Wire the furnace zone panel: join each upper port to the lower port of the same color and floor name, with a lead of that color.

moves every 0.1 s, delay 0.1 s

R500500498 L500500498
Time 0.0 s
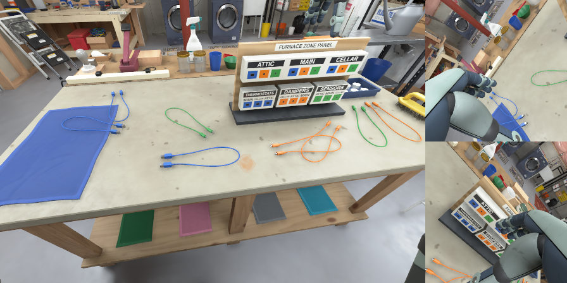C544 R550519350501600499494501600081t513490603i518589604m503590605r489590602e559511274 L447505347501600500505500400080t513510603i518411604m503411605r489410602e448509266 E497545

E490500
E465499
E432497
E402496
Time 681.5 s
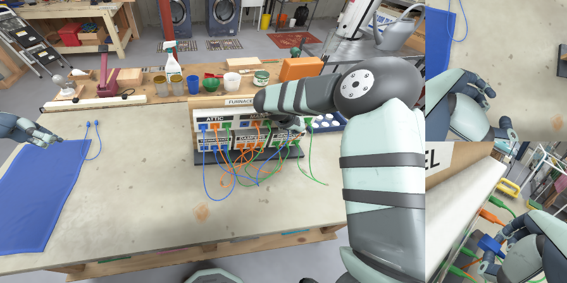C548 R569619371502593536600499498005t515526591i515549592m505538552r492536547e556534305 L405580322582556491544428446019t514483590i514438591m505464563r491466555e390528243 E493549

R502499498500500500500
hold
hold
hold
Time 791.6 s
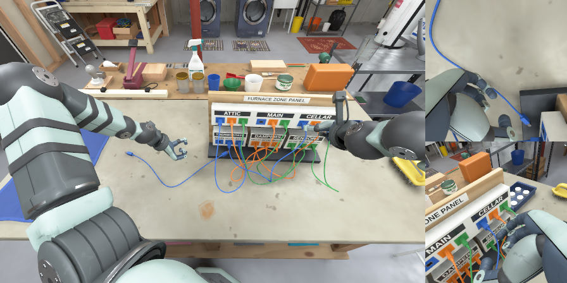C549 R571588343452560564587527541020t514517590i514562592m505537562r492534556e600539246 L473641366579533552509411544016t514481590i515440592m506463562r492466555e418542317 E531549

R540494462491496507500 L500503489485490507500i500501500
R539494462491496507500 L500503489486490507500t500499500i500501500
R539495462491497507500 L501503490486490507500
R539495462491497507500e511508469 L501503491486490507500
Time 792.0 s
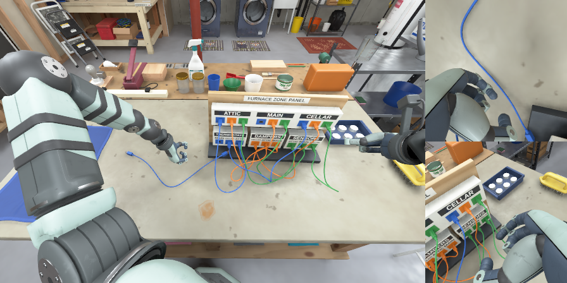C548 R588586327442563552581542541020t514517590i514562592m505537562r492534556e611541228 L473643362566553553510424564015t514480590i515441591m506463562r492466555e424538319 E531549

R537495460491496507500e509508472 L501503491487490507500
R534495458491496507500 L501503491487489507500
R530495456491497506500 L501503491487489507500
R528495455492497506500 L500503491486489507500
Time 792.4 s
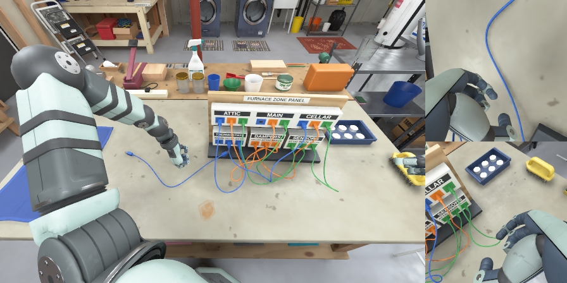C548 R604584309433562540574555538020t514517590i514562592m505537562r492534556e615543214 L473645358552570549505440580015t514480590i515442591m506463562r492466555e429537321 E531549

R526495454492496506500 L500503492486489507500
R525495453492496506500e495491483 L501503493487489507500
R523496457492497506500e492484487 L501504493487488507500
R520496462493497505500e491483493 L501504492487488507500e506510507
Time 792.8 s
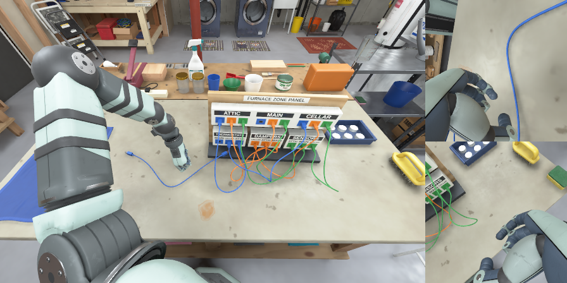C548 R616582289425560529567566535020t514517590i514562592m505537562r492534556e614542204 L473647355536584541496458591014t514480590i515442591m506463562r492466555e434538323 E531549

R515497471495498504500e492485498 L501504492488489507500e495518507
R509497481497499502500e493488501 L500504493488489507500e487526508
R504498489498499501500e495491502 L500503494487488507500e488531509
L500504494487488507500e492532509
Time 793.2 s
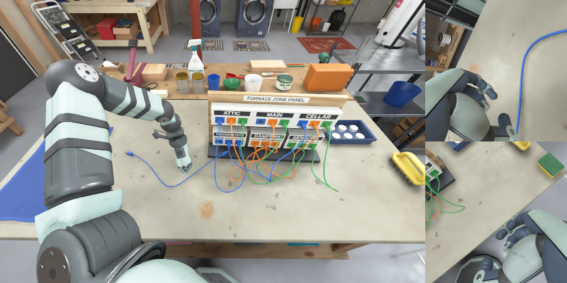C548 R623581278422558524562572532020t514517590i514562592m505537562r492534556e611536201 L473649352520594528482476595014t514480590i515442591m506463562r492466555e432545326 E531549

L500504494488488507500e498532509
L501503493488488507500e501530508
L501505493488489507500e507528508
L500509494490491506500e511526507
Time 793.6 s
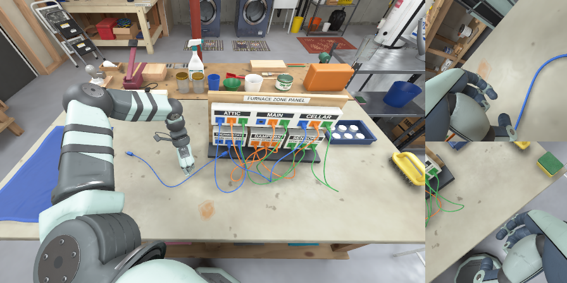C548 R623581278421558523562572531020t514517590i514562592m505537562r492534556e611535201 L473651349506599511466492594014t514480590i515442591m506463562r492466555e430559330 E531549

L501512495492493504500e511523506
L500515496495495502500e509517504
L499514498498498501500e508513502
L500511499e506510502
